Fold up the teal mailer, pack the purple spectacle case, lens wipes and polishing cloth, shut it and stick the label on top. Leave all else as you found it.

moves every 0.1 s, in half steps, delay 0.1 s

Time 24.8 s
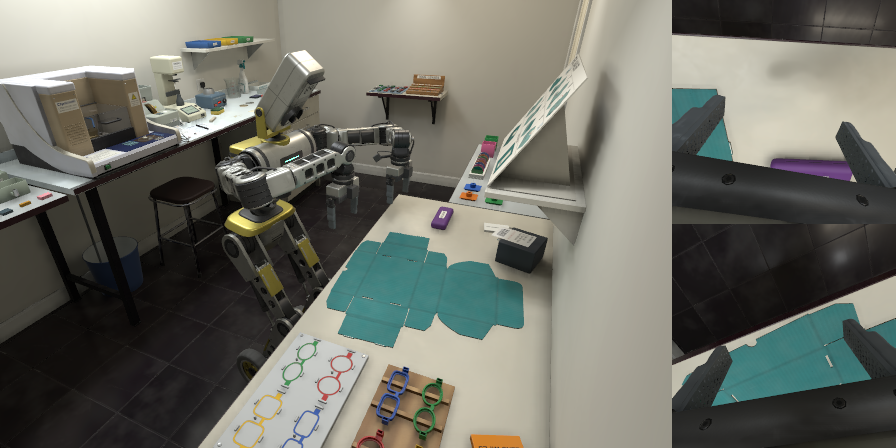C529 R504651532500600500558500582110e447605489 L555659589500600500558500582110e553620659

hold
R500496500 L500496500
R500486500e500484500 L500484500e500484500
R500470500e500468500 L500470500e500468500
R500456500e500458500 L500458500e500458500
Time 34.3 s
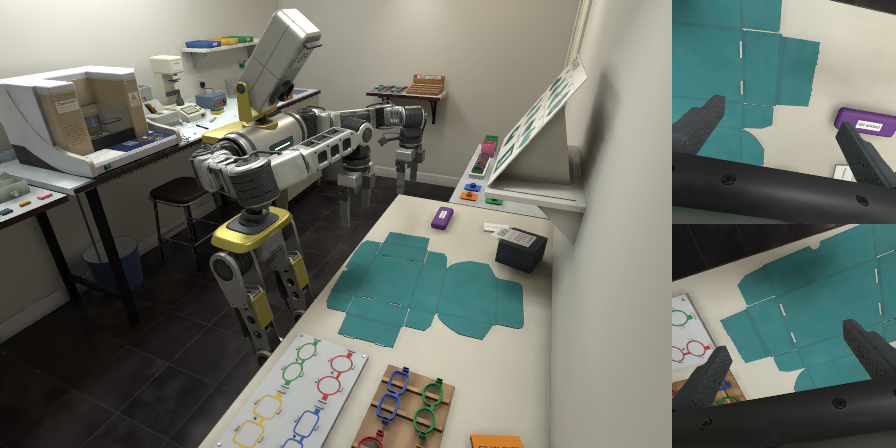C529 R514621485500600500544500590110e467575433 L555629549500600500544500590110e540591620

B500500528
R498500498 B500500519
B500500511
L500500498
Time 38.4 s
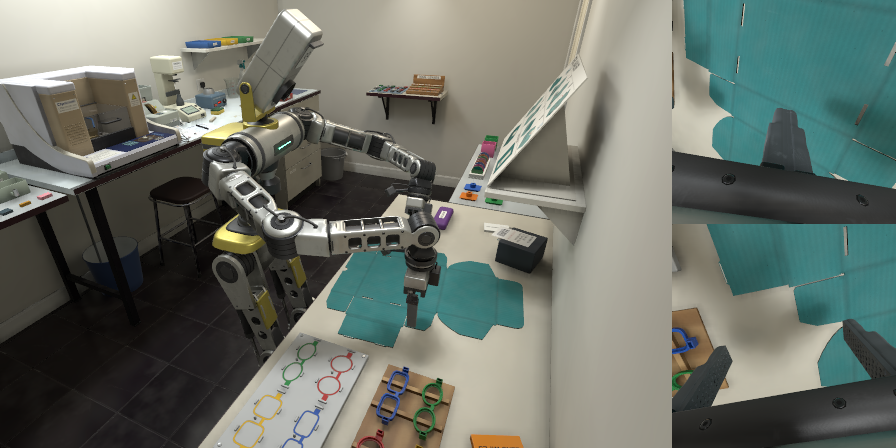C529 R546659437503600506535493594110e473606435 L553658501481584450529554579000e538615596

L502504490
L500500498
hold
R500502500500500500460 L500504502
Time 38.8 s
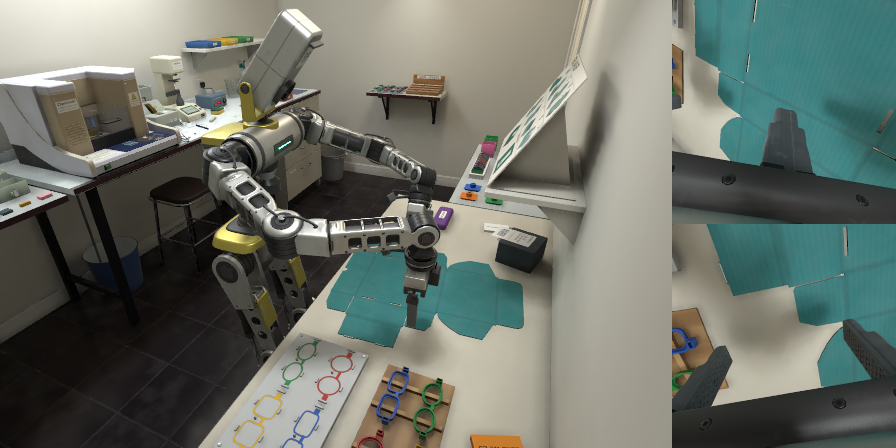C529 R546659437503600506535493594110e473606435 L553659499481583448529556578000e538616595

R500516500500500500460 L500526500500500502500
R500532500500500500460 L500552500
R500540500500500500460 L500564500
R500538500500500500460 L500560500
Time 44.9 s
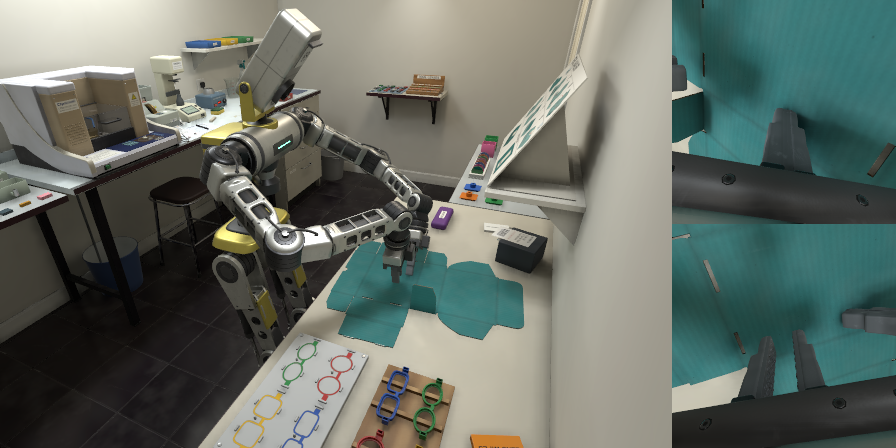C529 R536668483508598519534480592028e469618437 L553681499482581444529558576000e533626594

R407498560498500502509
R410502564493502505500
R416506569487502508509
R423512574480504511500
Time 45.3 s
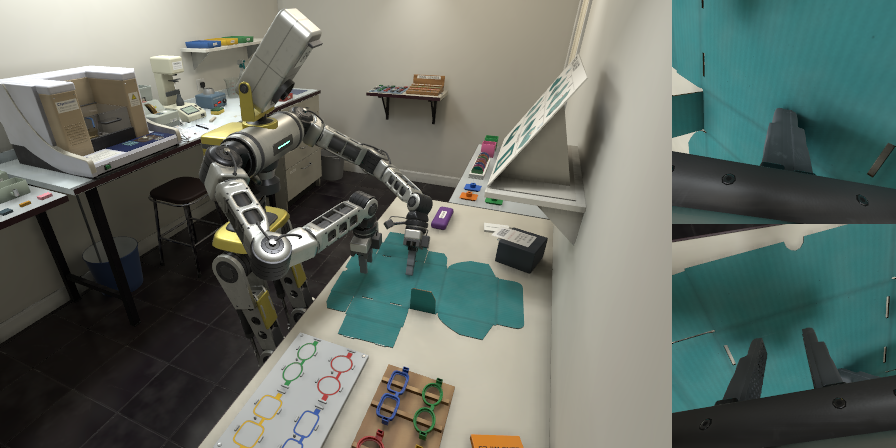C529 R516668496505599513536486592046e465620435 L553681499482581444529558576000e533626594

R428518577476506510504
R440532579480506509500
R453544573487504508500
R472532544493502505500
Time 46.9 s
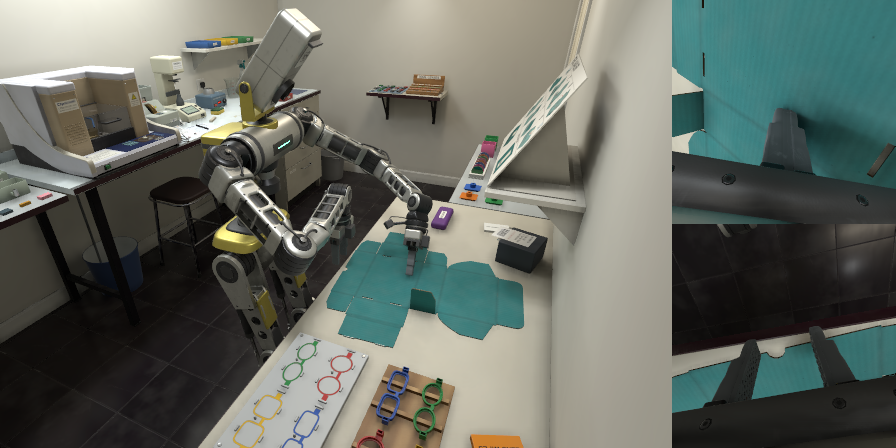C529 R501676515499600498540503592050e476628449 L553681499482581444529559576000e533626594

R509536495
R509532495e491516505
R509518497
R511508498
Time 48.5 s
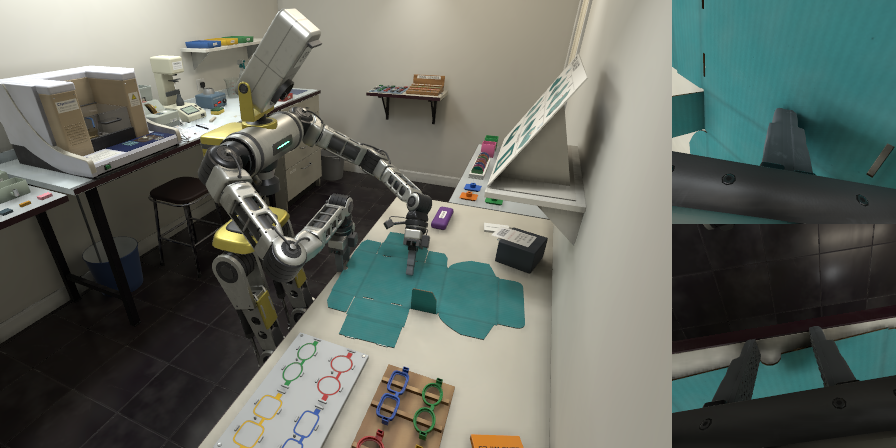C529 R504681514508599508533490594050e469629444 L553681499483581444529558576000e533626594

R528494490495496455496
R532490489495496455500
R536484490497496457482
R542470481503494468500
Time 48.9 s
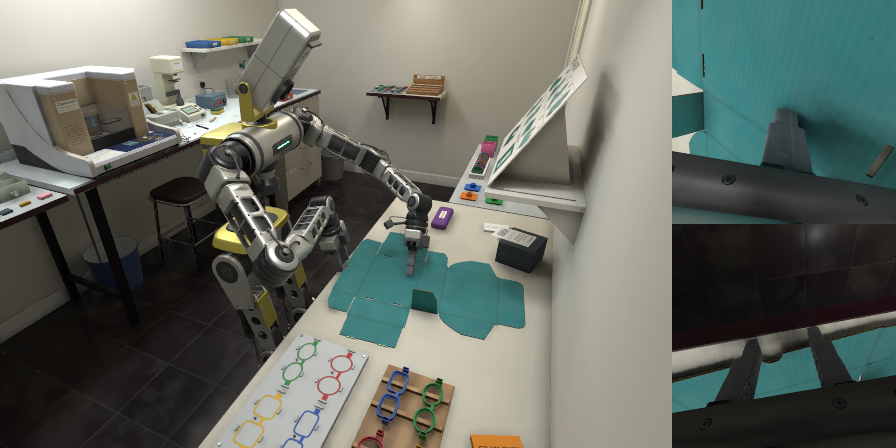C529 R505680513534594505527485595033e464630441 L554680499483581444529558576000e533626594

R541460474510494479480
R549452462512494488500
R556452457515492494491
R565462450514494500500
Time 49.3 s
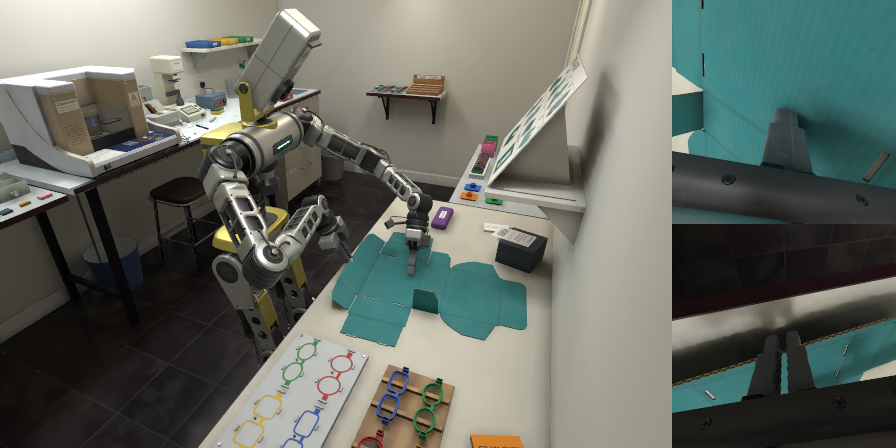C529 R510671508543589514521475594000e459623432 L554681499484581444529558576000e533626595

R564474456512496502500 L477546506509504506500
R559490461508502501500
R556504471506506501500
R553518476502504498500
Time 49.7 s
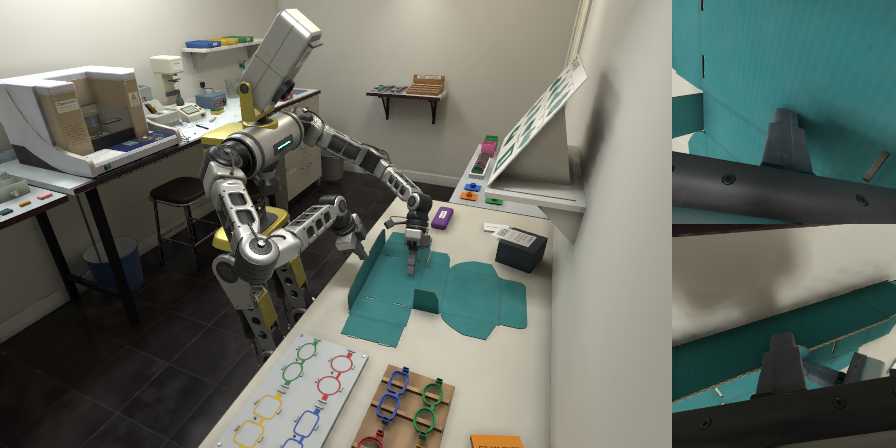C529 R520666501541589522520468592000e458618429 L554681499484581444529558576000e533626595

R550532478499502496500
R542542481500500498500
R533550483501500504500
R520550487503502509500
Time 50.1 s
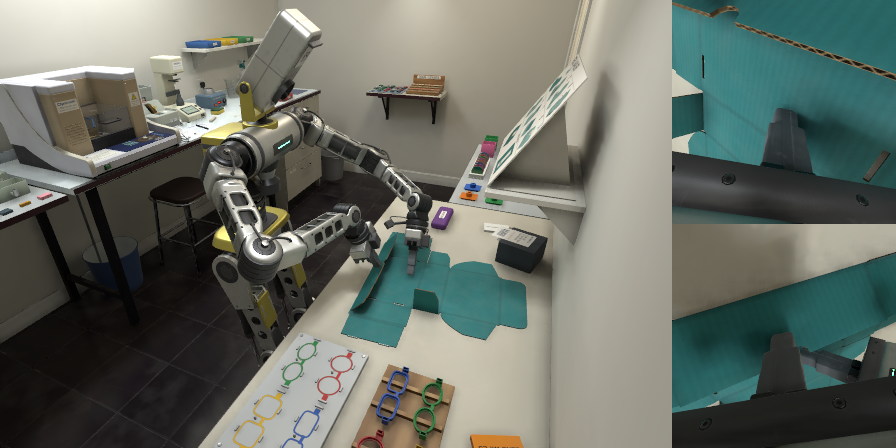C529 R530671498543588523521466592000e459619431 L554681499484581444529558576000e533626595

R514554490502502511500 L479546505
R510554489
R508552491
hold
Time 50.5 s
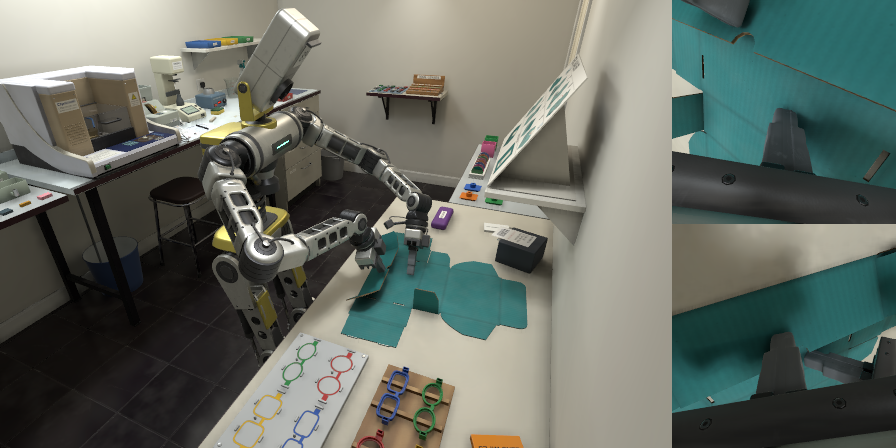C529 R533674497541588525521464591000e460620432 L554681499484581444529558576000e533626594

hold
hold
hold
hold
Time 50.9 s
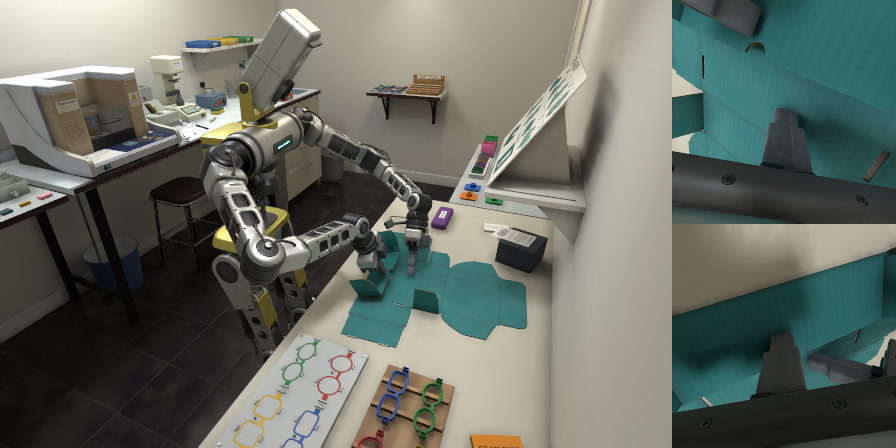C529 R534677496541588525521465591000e460621432 L554681499484581444529558576000e533626594

hold
hold
hold
R487478494 L483542503
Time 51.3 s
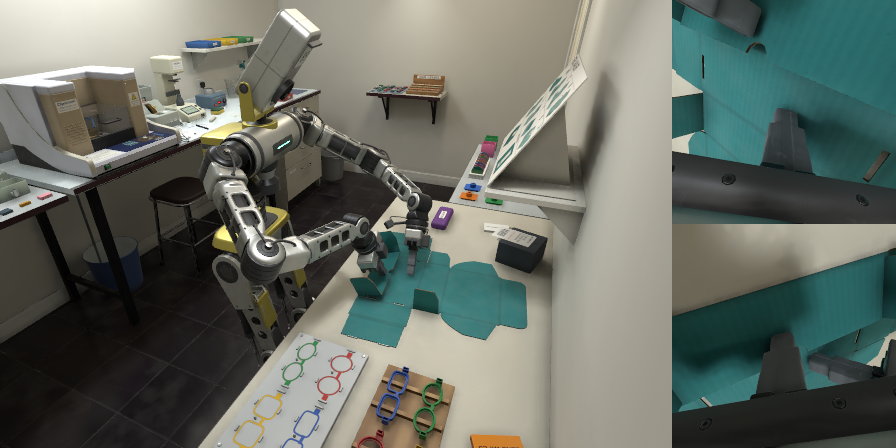C529 R534677496540588525522465591000e461621432 L554681499484581444529558576000e533626594

R473428489499500508500 L486540502
R455404480496502513500 L488538502
R434412473490504523500
R407450460482506536500
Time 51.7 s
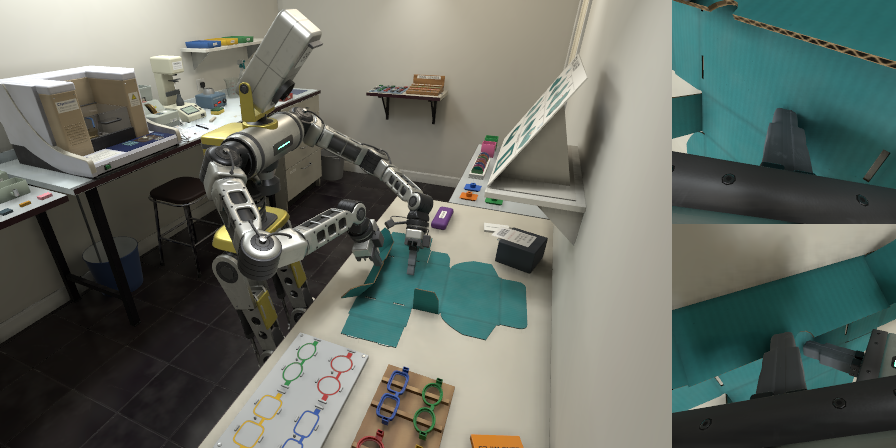C529 R526662493534591522525469592000e458612427 L554681499483582445528558577000e533626594

R389490451478506545500
R396534452481504543500
R420570458484504534500
R454600472490502521500
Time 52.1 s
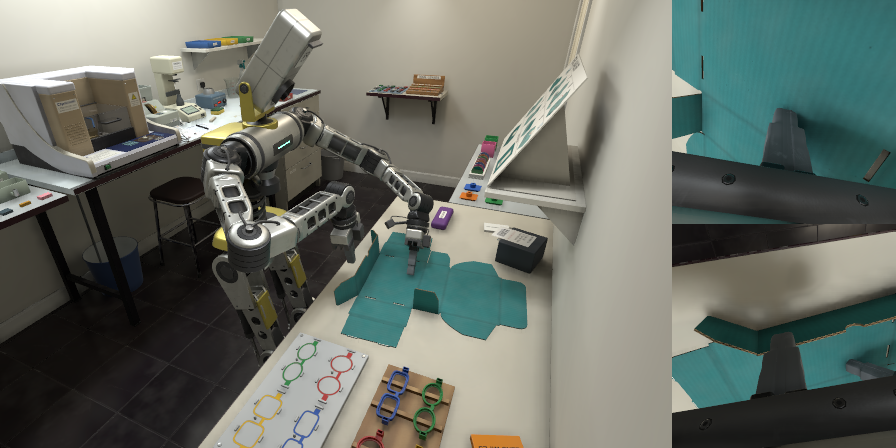C529 R505663484508599507534490593000e454610425 L554681499482582445528557577000e533626594

R485608479
R497574471
R497528457
R507504444506500499500
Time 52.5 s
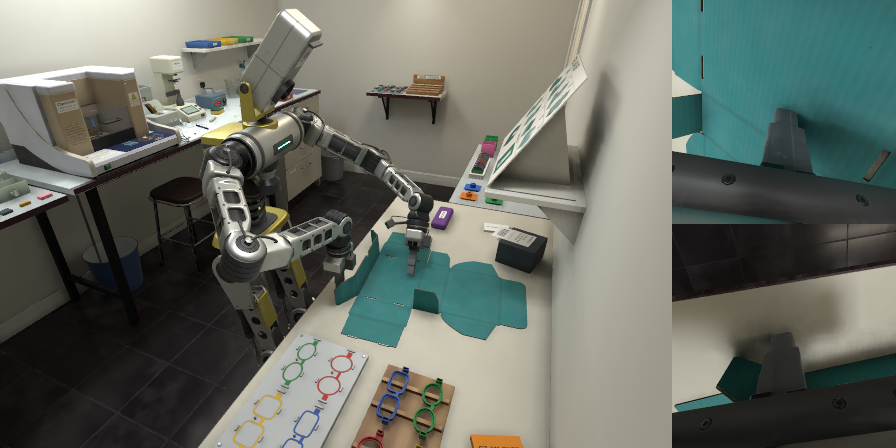C529 R501680480502600505535495593000e451614425 L554681499482582445528557577000e533626594

R520500439511500496500
R538500441513500494500
R551502452515500494500
R560502467513500496500
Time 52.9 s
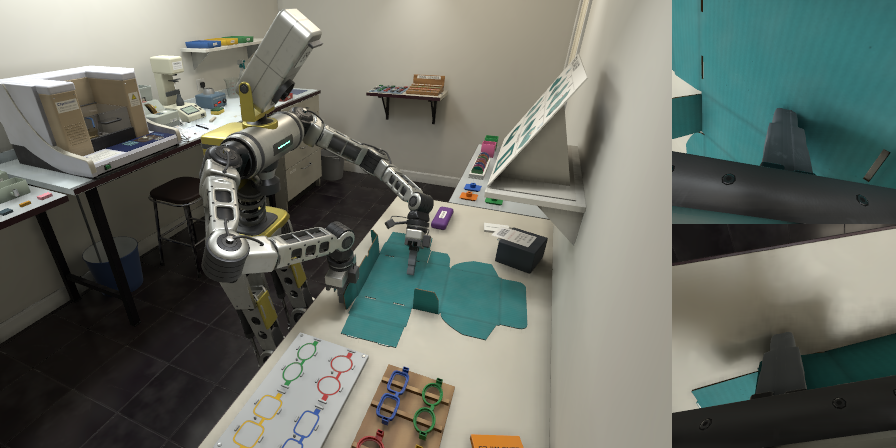C529 R506680466505599513535487593000e444611422 L554681499482582445529557577000e533626594

R565502485511500496500
R570502506511500496500
R567502521511502496500
R557502538511502496500
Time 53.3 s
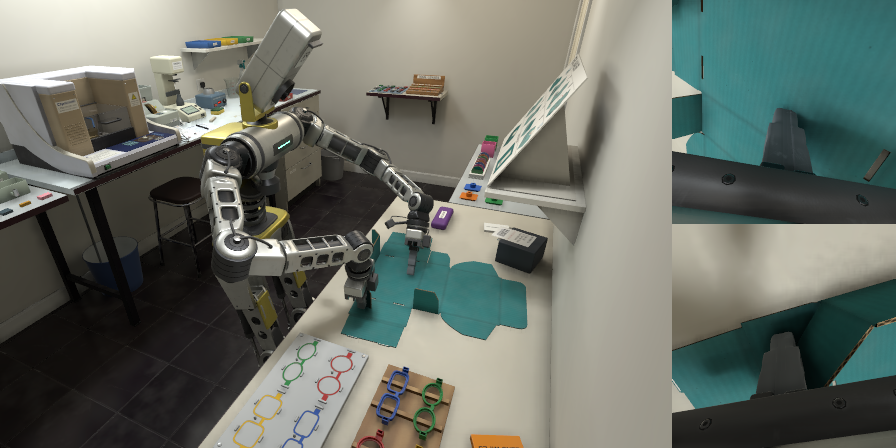C529 R519680465508597521534477591000e452614425 L554681499482582445529557577000e533626594

R543502548511500496500
R528504553511500496500
R514504553509500497500
R500502551507500497500
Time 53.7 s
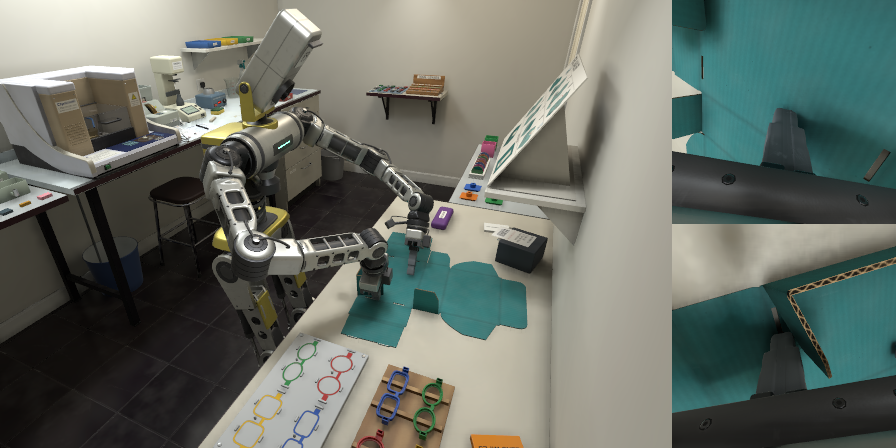C529 R527680475511595528534470589000e458617429 L554681499482582445529557577000e533626594

R490502547507500497500
R483504540
R481504531
R482502521
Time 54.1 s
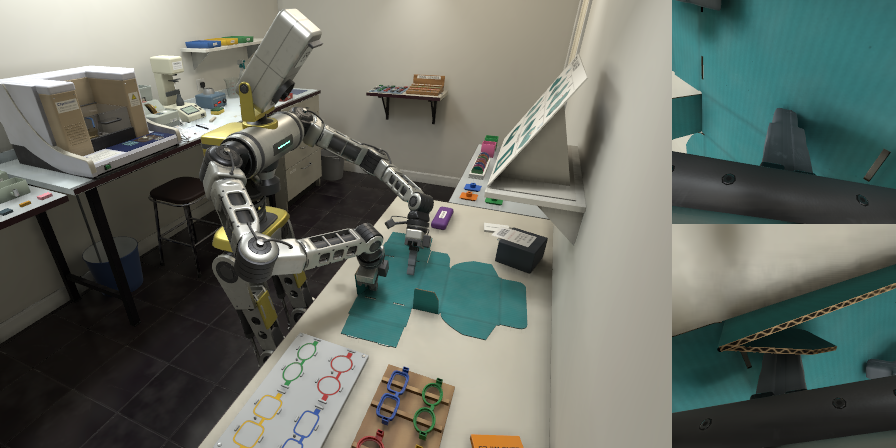C529 R524680485512594531533466588000e457618429 L554681499482582445529557577000e533626594

R492502513500500500500
R525500510490500498500
R559498512480500497500
R571498502476502496500
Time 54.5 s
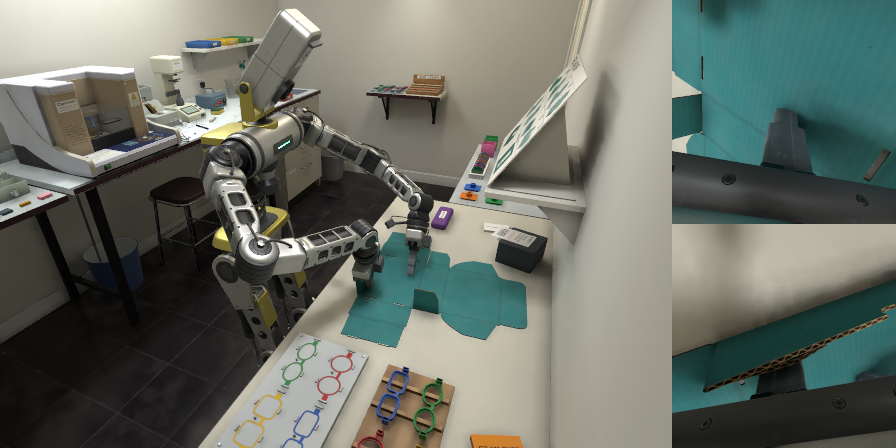C529 R526680488513595527533470590000e463618433 L554681499482582445529557577000e533626594

R562502490478502496500
R538502488487500496500
hold
hold
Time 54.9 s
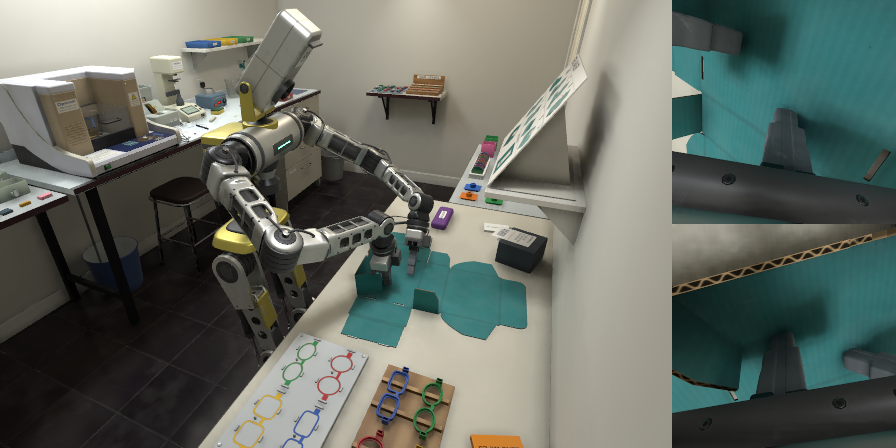C529 R536679488516598514533481593000e470617437 L554681499482582445529557577000e533626594

hold
hold
hold
R500504498
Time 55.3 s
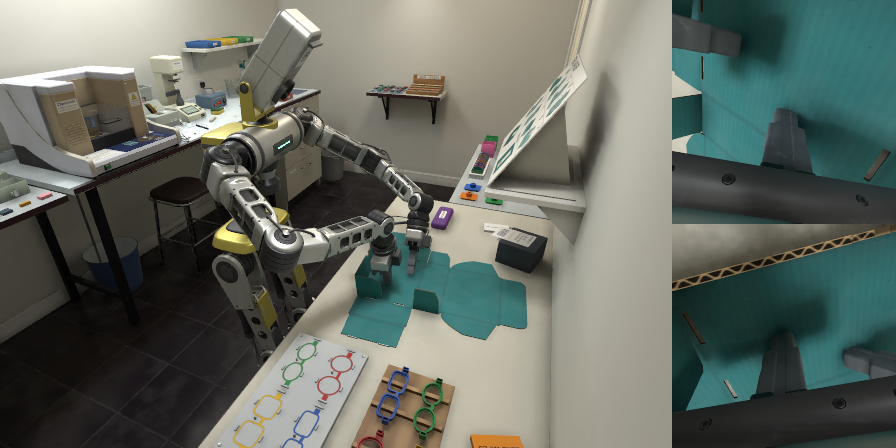C529 R536679488517598514533481593000e470617437 L554681499482582445529557577000e533626594

hold
hold
hold
R517506493490502500500
R529510487480502501500
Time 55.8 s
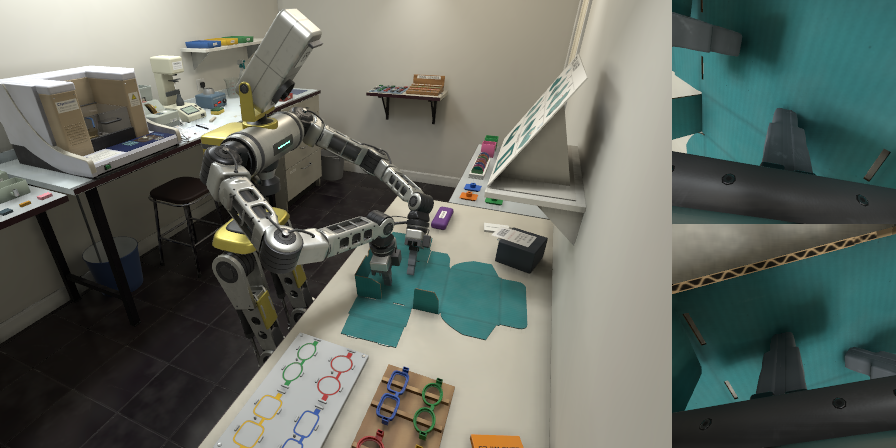C529 R536680487517598513533482593000e471617438 L554681499482582445529557577000e533626594

R522514489486502502500
R505520495
R497526495
R495534495500500500500 L487530504
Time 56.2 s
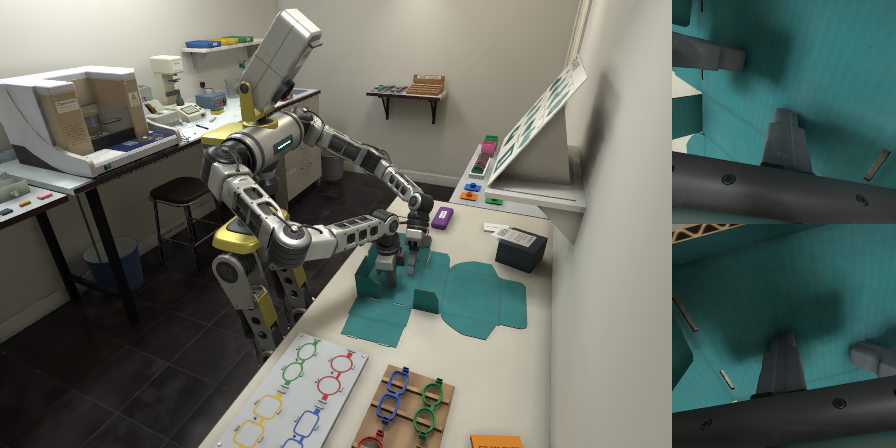C529 R540681486517598505534489593000e474617440 L554681499482582445529557577000e533626593

R493540495 L483492507
R493544495 L477446514
L481406517e521456534
L484394524506500499500
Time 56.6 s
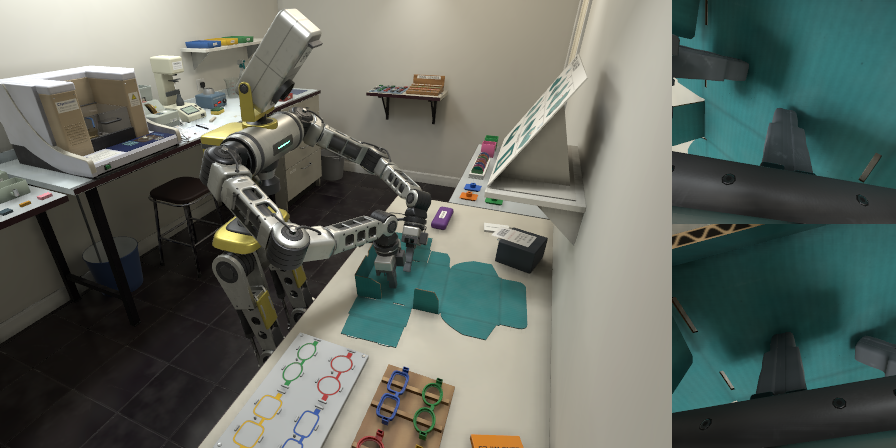C529 R540681486518598505534489593000e473617440 L550673501481583447529556578000e536621598

L465422543517500495500
L445450562528500492500
L431478576536502490500
L424498581541502487500
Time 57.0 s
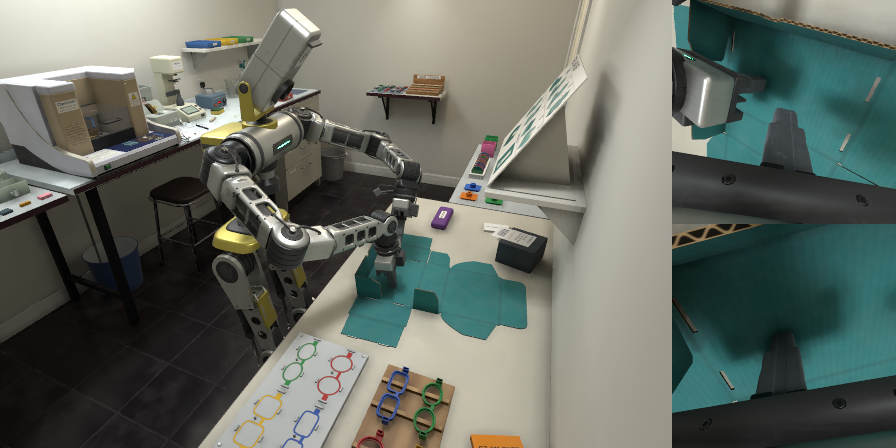C529 R540681486518598505534489593000e473617440 L541657512486590459531543585000e538612606

L423508583541500487500
L426514581539500486500e505478505
L442544567532500489500
L464576549525500494500
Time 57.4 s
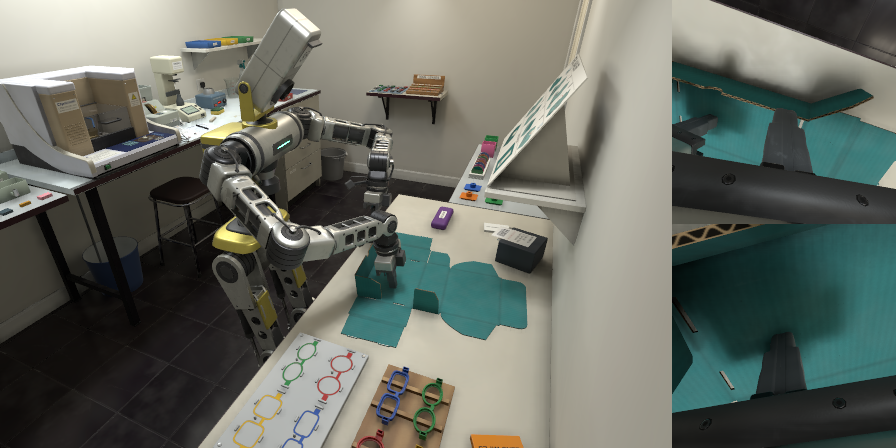C529 R540681486518598505534489593000e474617440 L524659530497599486535514593000e539608608

L485602528514502498500
L504604513
L517568519
L529524533
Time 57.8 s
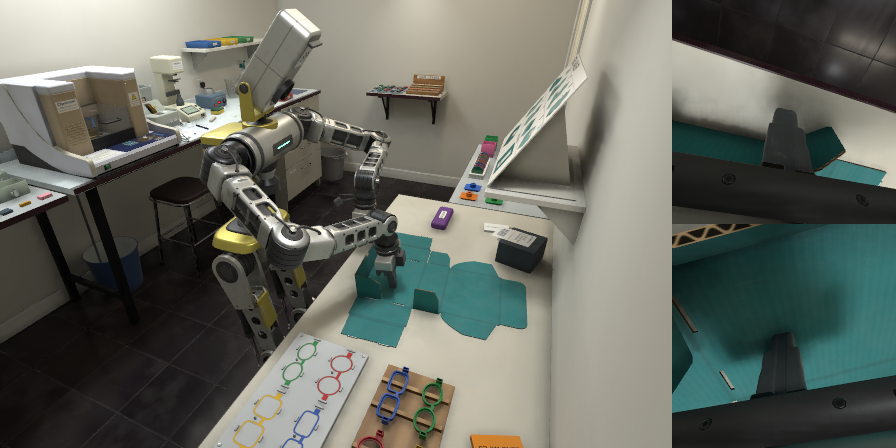C529 R540681486518598505534489593000e474617440 L521679536498600495536505593000e536616610

L544504538495500503500
L558502530489500504500
L566502515487500506500e491484543
L571502500487500506500e496484524
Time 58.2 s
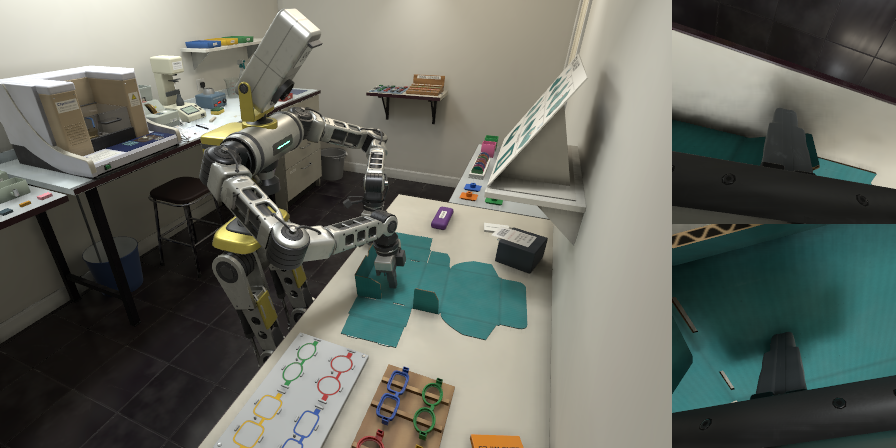C529 R540681486518598505534489593000e473617440 L529680543497600491535510593000e534614619

L568500483487500504500
L560502467489500504500
L547502449489500504500
L535502437489500504500
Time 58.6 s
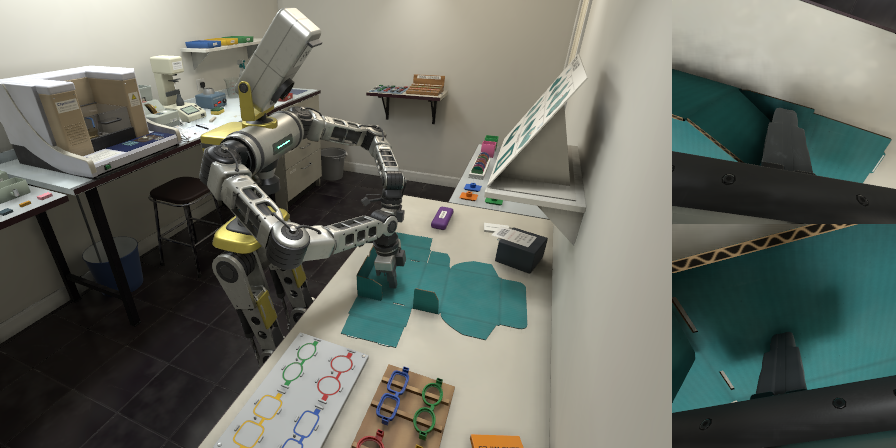C529 R540681486518598505534489593000e473617440 L544680539493598481535521591000e535613618

L517502432489500504500
L501504433491500505500
L487502441491498505500
L476502449489498502500
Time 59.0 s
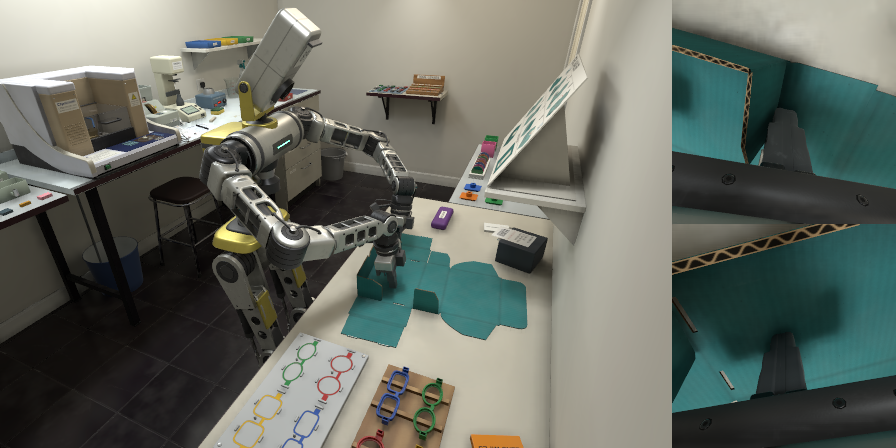C529 R540681486518598505534489593000e474617440 L546680527490596474534528590000e536616610

L466504460491500503500
L461504469493500503500e500506490
L463502480
L467502490
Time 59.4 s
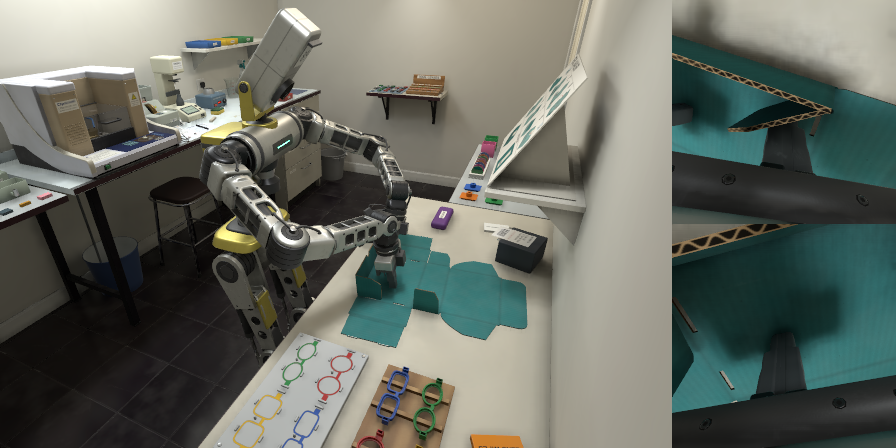C529 R540681486518598505534489593000e473617440 L538680518489594468533534588000e536618606

L474504496
L490502496
L536492494
L583480489
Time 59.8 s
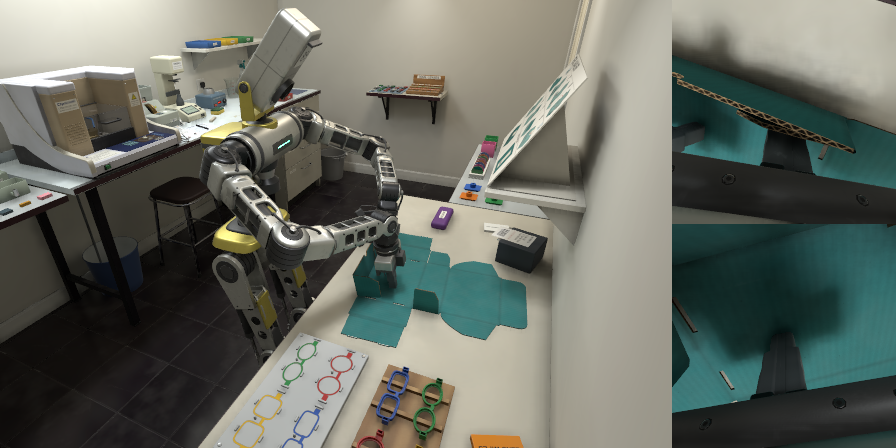C529 R540681486518598505534489593000e473617440 L533680517489594468533534588000e536619606

L605474501502500500500
L605474517504500501500
L606480536511500498500
L606490548517500493500
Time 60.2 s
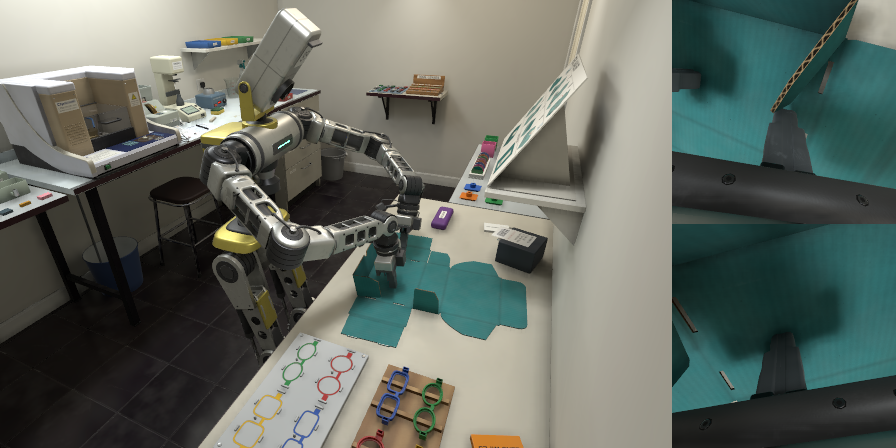C529 R540681486518598505534489593000e473617440 L555673519489595470533532589000e538613603

L602496556524500490500e511468480
L600504559528500490500e511470469
L596518558526500492500e506482464
L586530553519500493500
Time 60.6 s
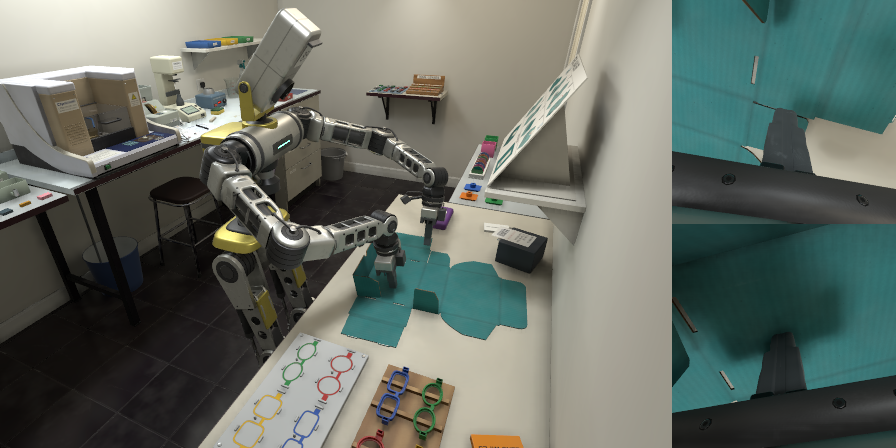C529 R540681486518598505534489593000e474617440 L576673531495599487535514593000e540608597

L556524532511500496500
hold
L504504499
hold
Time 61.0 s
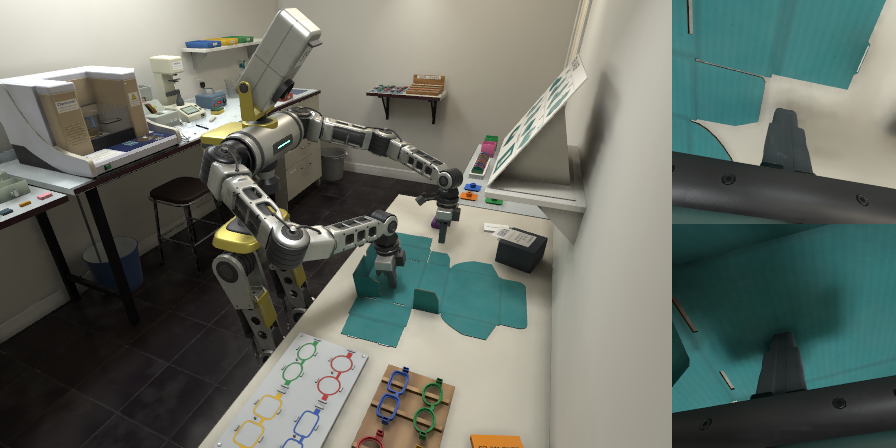C529 R540681486518598505534489593000e473617440 L585676537497600493535508593000e540608593

hold
hold
L505506497
L507508495
hold
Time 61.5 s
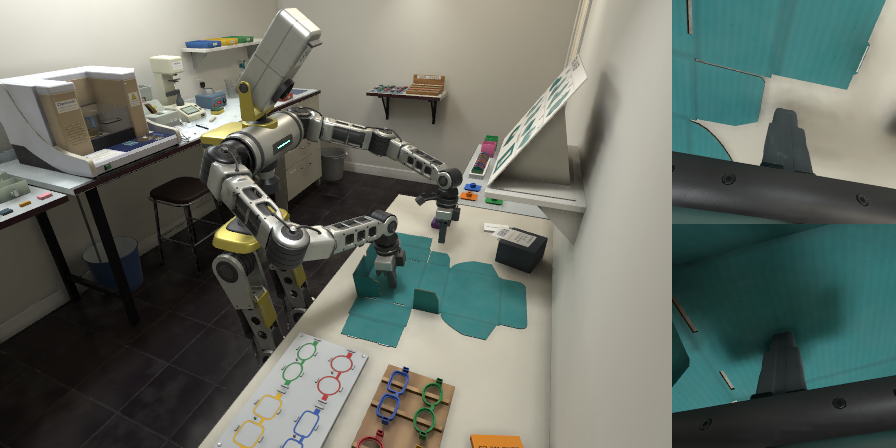C529 R540681486518598505534489593000e473617440 L585676537497600493535507593000e540608593

L505506495
hold
hold
L503522496
